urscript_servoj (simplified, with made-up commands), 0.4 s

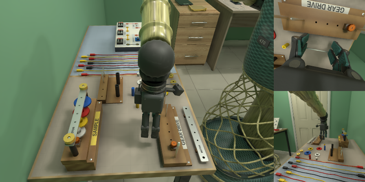R joints 107 3 67 87 -71 -69 -87, 707 222 51, 0 0 -100, 27 96 0, 72. Torso joints 552. Camera 817 577 499, -14 -75 -65, -98 18 1
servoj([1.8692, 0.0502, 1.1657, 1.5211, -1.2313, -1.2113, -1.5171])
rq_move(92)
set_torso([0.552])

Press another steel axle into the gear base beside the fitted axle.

servoj([1.9220, 0.0136, 1.1089, 1.5407, -1.1726, -1.1518, -0.8290])
rq_move(114)
